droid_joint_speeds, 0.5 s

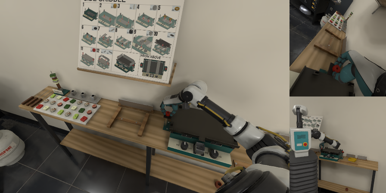R joints 3 60 110 73 -67 -19, 441 -392 118, 0 0 -100, 82 57 0, 20, tips 15 29 124, 24 64 125, 6 64 125, -10 40 60, -20 39 54. Torso joints 391. Base. Head -28 40. Camera 73 -46 662, 67 -36 -65, -47 -88 0

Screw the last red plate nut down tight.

[-0.19, -0.03, 0.22, -0.64, 0.10, 0.97, 0.96, 0.000, 0.016, -0.006, -0.002, -0.005, 0.000, -0.002, -0.006, -0.002, -0.002, 0.003, -0.007, -0.002, 0.002, -0.004, 0.000, 0.000, 0.000, 0.000, 0.00, 0.00]
